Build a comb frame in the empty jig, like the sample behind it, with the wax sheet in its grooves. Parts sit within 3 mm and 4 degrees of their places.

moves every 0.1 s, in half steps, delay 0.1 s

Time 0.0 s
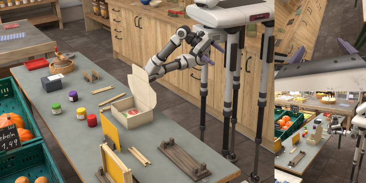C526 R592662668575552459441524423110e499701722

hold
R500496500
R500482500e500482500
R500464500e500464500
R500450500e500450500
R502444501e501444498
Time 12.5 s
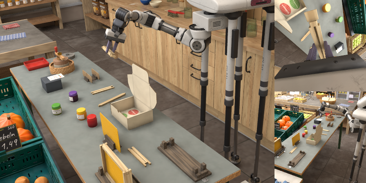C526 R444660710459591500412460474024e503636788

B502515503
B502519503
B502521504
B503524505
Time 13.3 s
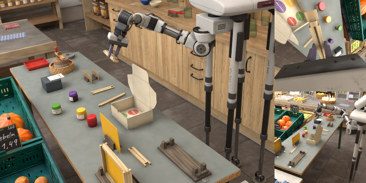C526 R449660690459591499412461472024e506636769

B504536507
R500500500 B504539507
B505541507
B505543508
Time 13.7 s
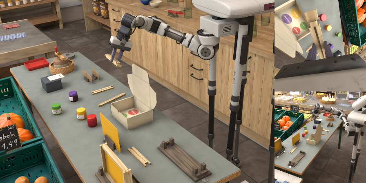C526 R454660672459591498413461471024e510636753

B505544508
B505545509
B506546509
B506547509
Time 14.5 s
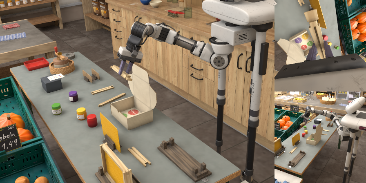C526 R467660627459591496414461467024e519636710

B506550510
B506549510
B506549509
B506548509
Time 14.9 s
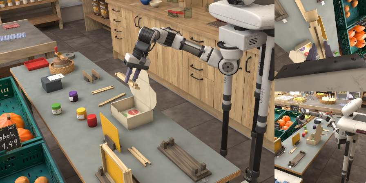C526 R475660603460591495415461464024e525636688

B505548509
B505547509
B505545508
B505544508
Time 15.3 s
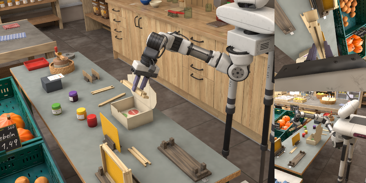C526 R484660580460591494416461462024e531636666

B505542508
B505540508
B505538507
B504537507
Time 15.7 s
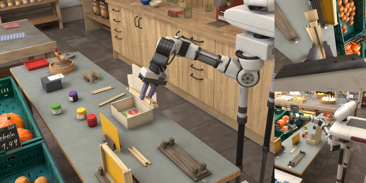C526 R492660560460591493417460460024e537636647

B504534506
B504532506
B504529506
B503527505
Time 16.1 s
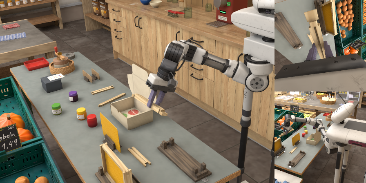C526 R499660543460591492418460459024e543636631

B503524505
B502521504
B502517503
B502514502
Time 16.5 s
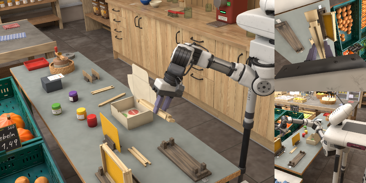C526 R504660532460591492418460458024e547636620

B502512502
B501509502
B500506501
hold
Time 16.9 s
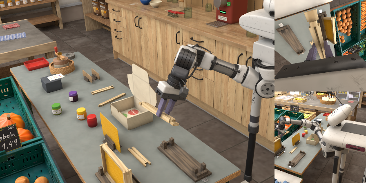C526 R507660526460591492419461457024e549636615

hold
hold
hold
hold
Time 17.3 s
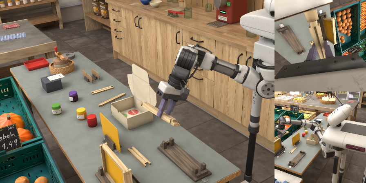C526 R507660525460591492419461457024e549636614

E491501
E467505
E435509
E409513
E401514
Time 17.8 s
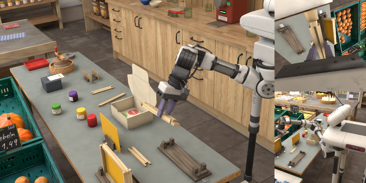C526 R507660525460591492419461457024e549636614

E417512
hold
hold
hold
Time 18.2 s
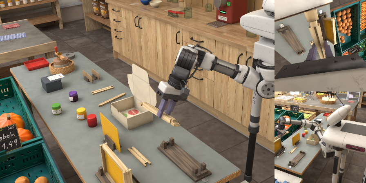C526 R507660525460591492419461457024e549636614

hold
hold
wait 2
R525494528
R551488558503500497500
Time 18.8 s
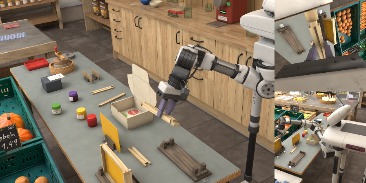C526 R507660525460591492419461457024e549636614

R574486585507500494500
R582496596509500489500
R581526593513500486500
R571560582514500484500
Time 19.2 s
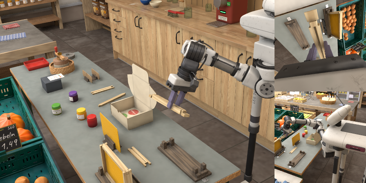C526 R519658540463593494418464456024e553634628

R552594560514500484500
R535618540514498482500e505526533
R521630522516498483500e499520513
R514632513516500483500
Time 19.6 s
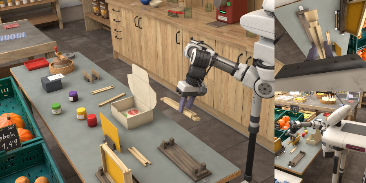C526 R530672552471596502415475454024e555640639

R508632506514500484500
R505632504514500484500
R503630503511500485500
R504624502509500489500
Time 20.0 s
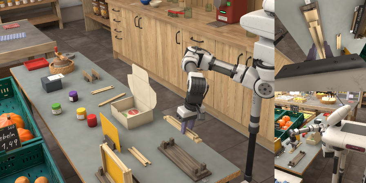C526 R532698554482598512413490451024e552648637

R502602501505498494500
R502574501503498497500
R499540502
R500514500
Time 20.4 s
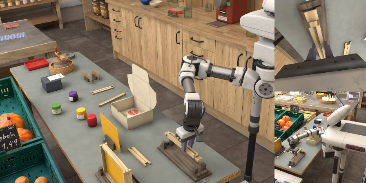C526 R533723555489598518413500450024e549657634

hold
hold
hold
R504512502
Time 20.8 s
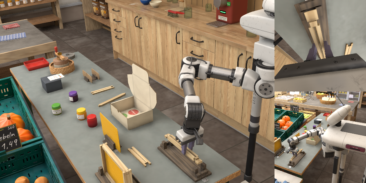C526 R533725555489598518413500450024e548658634

R505524502503500499500
R505532504
R502530501
R500534500
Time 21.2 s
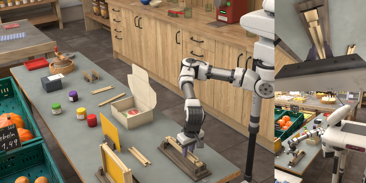C526 R534729555490598519413501450024e548660634

R500536500
R500534500
R500528500
R500522500
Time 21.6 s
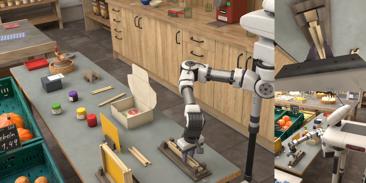C526 R534736555490598519413501450024e547663633

R500516500e499516502
R500508500
hold
hold
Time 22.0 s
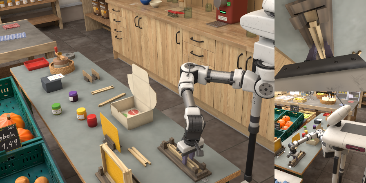C526 R534739555490598518413501450024e547666633

R500502500500500500523
hold
hold
hold
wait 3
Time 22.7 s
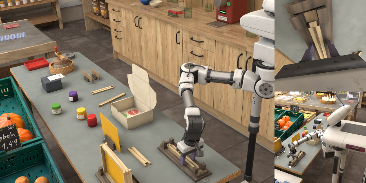C526 R534739555490598519413501450047e547666633

hold
R492462503496498505517
R479428508489498510500
R444418523473496521500
R409436538459494528500
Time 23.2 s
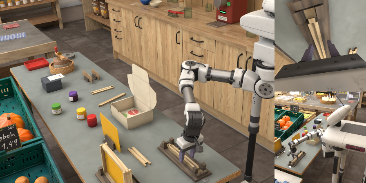C526 R533735556488598517414498449047e549662636

R383454551451494526500
R380468554447494516500
R386484554450492495500
R395494554455490473500e526578529
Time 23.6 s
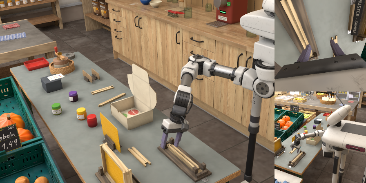C526 R514723563472595489418470451064e562666658

R406506550464488458500e488562484
R421514546471488448500e462544452
R435522539479488449500e449528433
R442524538484488451500e444518418
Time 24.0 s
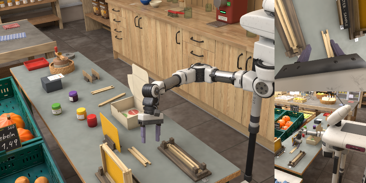C526 R492722575498591458414477454064e562679658

R445530535487490459500
R449534532490492469500
R461532524496496481500
R479520513500498491500
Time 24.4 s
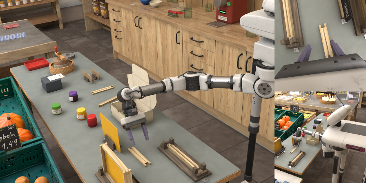C526 R481728582527582450414497449064e551682640

hold
hold
hold
hold
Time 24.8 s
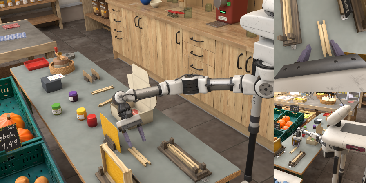C526 R479730583531581450415500448064e548682635

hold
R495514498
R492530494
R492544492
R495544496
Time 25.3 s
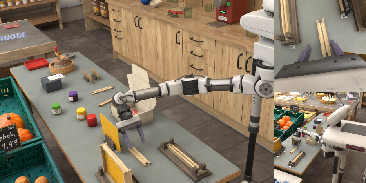C526 R478733583531581450415501448064e548683633

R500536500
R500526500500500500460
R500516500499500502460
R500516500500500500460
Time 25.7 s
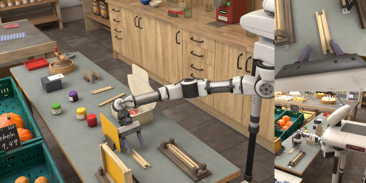C526 R477739582531581450415500448064e547686631

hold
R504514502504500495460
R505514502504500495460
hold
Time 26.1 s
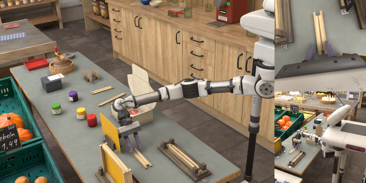C526 R477739582529581449415498448027e548686631

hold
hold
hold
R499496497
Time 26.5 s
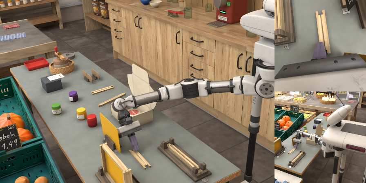C526 R477739583531581449415500448000e548686631

R499480497502502501540
R500472489502504501540
R504474482500508500540
R504484480498508499540
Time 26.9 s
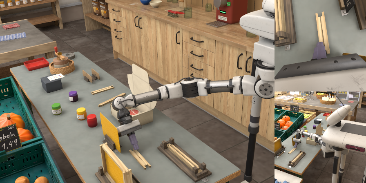C526 R477737582530581450414500449004e548685632

R503494484498508499540
R502498490500504500534
hold
R500500500
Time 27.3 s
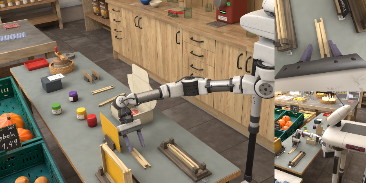C526 R478734578528581448412500453062e549685634

hold
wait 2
R500516500499500502500
R498532499
R500536500
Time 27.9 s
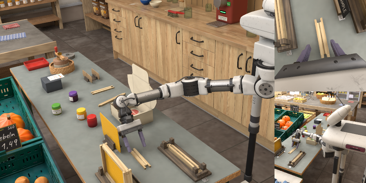C526 R478734578528581448412500453067e549685634

R500528500500500500460
R500516500500500500460
R500508500500500500460
hold
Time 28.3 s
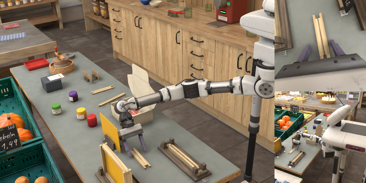C526 R478741578527581448412499453067e549688634

R500502500500500500460
R500500500500500500460
R500500500500500500465
hold
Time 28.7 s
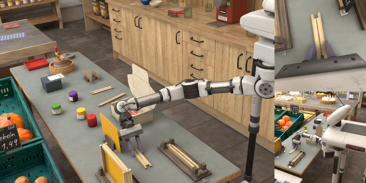C526 R478741578527581448412499453032e549688634

hold
hold
R503462503
R506424507501500503500
R516392518506502511500
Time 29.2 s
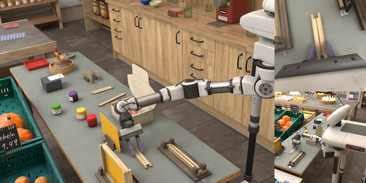C526 R478740578527581448412500453032e549687634

R528388526512504523500
R538394532521508536500
R544408528527510547500
R552424525531510553500
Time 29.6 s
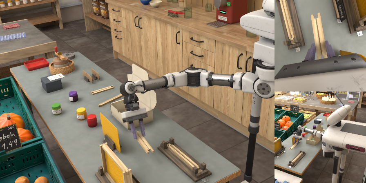C526 R483718583513588454411490456032e556676650

R556434521533508554500
R560442518536508551500
R562448512541508547500
R562454508548508535500
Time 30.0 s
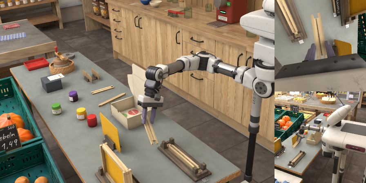C526 R493704588476594476416467457032e570662666

R560460507554510522500
R557468505559510511500e482406448
R556478503559510504500e462440437
R552488492561512505500e447450417
